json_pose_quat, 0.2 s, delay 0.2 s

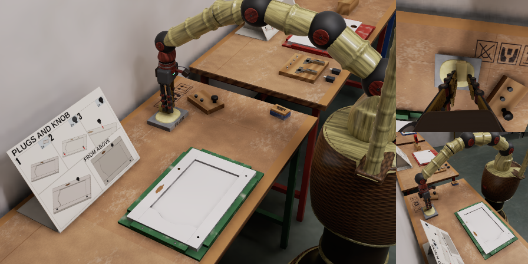R 815 39 62, -1 0 -100, 19 -98 0, 27. Base. Camera -229 1390 1189, 45 -67 -60, -83 -55 -1
{"arm": {"position": [0.815, 0.039, 0.062], "rotation": [0.001, 0.995, 0.097, -0.005], "gripper": 0.027}, "base": [0.000, 0.000, 0.000]}

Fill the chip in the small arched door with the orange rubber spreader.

{"arm": {"position": [0.816, 0.049, 0.056], "rotation": [0.001, 0.995, 0.096, -0.004], "gripper": 0.018}}
